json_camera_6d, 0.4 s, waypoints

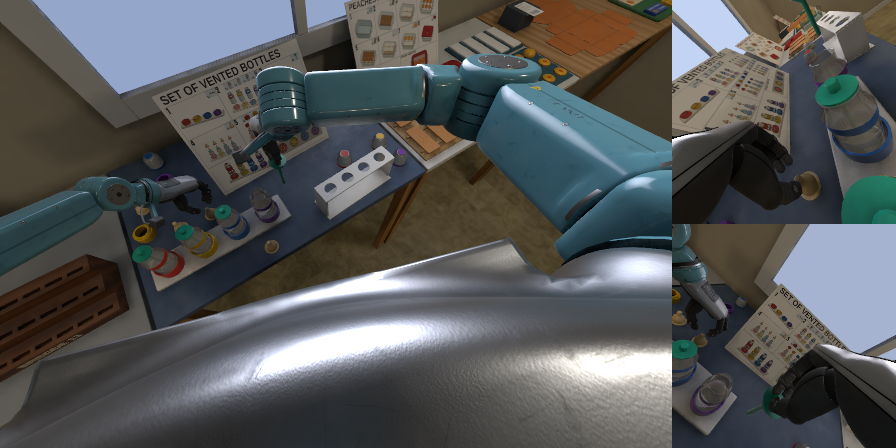R -140 -152 522, 0 42 91, -55 -76 35, 5, tips 15 37 124, 21 56 125, 4 58 126. L -388 -55 661, 0 42 91, -44 81 -38, 24, tips 15 -27 124, 21 -66 125, 4 -66 126. Base. Camera 644, 0 -42 -91
{"right": {"position": [-0.140, -0.152, 0.522], "rotation": [-0.835, 0.499, -0.230, -0.550, -0.756, 0.354], "gripper": 0.005, "thumb": [0.015, 0.037, 0.124], "index": [0.021, 0.056, 0.125], "middle": [0.004, 0.058, 0.126]}, "left": {"position": [-0.388, -0.055, 0.661], "rotation": [0.896, 0.402, -0.189, -0.445, 0.812, -0.377], "gripper": 0.024, "thumb": [0.015, -0.027, 0.124], "index": [0.021, -0.066, 0.125], "middle": [0.004, -0.066, 0.126]}, "base": [0.000, 0.000, 0.000]}

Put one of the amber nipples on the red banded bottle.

{"right": {"position": [-0.206, -0.127, 0.510], "rotation": [-0.835, 0.499, -0.231, -0.550, -0.758, 0.351], "gripper": 0.000, "thumb": [0.015, 0.044, 0.122], "index": [0.020, 0.052, 0.124], "middle": [0.004, 0.054, 0.124]}, "left": {"position": [-0.388, -0.055, 0.660], "rotation": [0.896, 0.402, -0.189, -0.444, 0.813, -0.377], "gripper": 0.024, "thumb": [0.015, -0.027, 0.124], "index": [0.021, -0.066, 0.125], "middle": [0.004, -0.066, 0.125]}, "base": [0.000, 0.000, 0.000]}
